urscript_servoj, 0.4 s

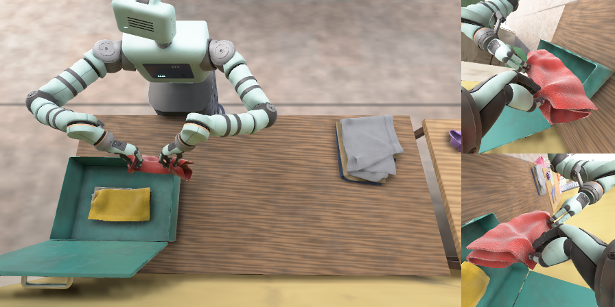R joints 96 61 -51 102 121 -79 -11, 542 -78 312, 42 0 -91, 0 100 0, 5, tips 15 33 104, 20 50 105, 4 50 105. L joints 88 52 -37 101 117 -92 -4, 542 67 313, 42 0 -91, 0 100 0, 5, tips 11 -40 102, 18 -54 105, 4 -61 105. Torso joints 183. Base. Camera 790 270 1135, -33 -1 -94, -1 100 -1
servoj([1.6681, 1.0623, -0.8880, 1.7809, 2.1067, -1.3723, -0.1870]) # right
rq_move(241) # right
set_thumb([0.015, 0.033, 0.104]) # right
set_index([0.020, 0.050, 0.105]) # right
set_middle([0.004, 0.050, 0.105]) # right
servoj([1.5382, 0.9059, -0.6498, 1.7605, 2.0433, -1.6129, -0.0666]) # left
rq_move(239) # left
set_thumb([0.011, -0.040, 0.102]) # left
set_index([0.018, -0.054, 0.105]) # left
set_middle([0.004, -0.061, 0.105]) # left
set_torso([0.183])
set_base([0.000, 0.000, 0.0000])

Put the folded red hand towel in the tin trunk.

servoj([1.6713, 1.0591, -0.8904, 1.7797, 2.1054, -1.3744, -0.1836]) # right
rq_move(255) # right
set_thumb([0.017, 0.063, 0.086]) # right
set_index([0.016, 0.029, 0.095]) # right
set_middle([0.004, 0.039, 0.100]) # right
servoj([1.5356, 0.9092, -0.6477, 1.7620, 2.0452, -1.6131, -0.0687]) # left
rq_move(255) # left
set_thumb([0.017, -0.064, 0.087]) # left
set_index([0.017, -0.034, 0.097]) # left
set_middle([0.004, -0.050, 0.101]) # left
set_base([0.006, -0.110, 0.0004])
